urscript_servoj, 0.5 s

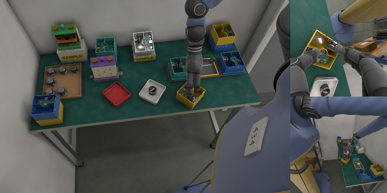R joints 56 97 -103 127 -49 6 15, 244 -477 108, -18 44 -88, -5 89 45, 52, tips 0 -62 177, 15 0 170, -15 27 178. Torso joints 893. Base. Camera 286 126 980, 15 -50 -85, -96 -27 -1
servoj([0.9808, 1.6977, -1.7996, 2.2120, -0.8537, 0.1006, 0.2604])
rq_move(167)
set_thumb([0.000, -0.062, 0.177])
set_index([0.015, 0.000, 0.170])
set_middle([-0.015, 0.027, 0.178])
set_torso([0.893])
set_base([0.000, 0.000, 0.0000])

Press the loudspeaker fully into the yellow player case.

servoj([0.9076, 1.7383, -1.7624, 2.2994, -0.8199, -0.1222, -0.6240])
set_base([0.000, 0.000, 0.0001])
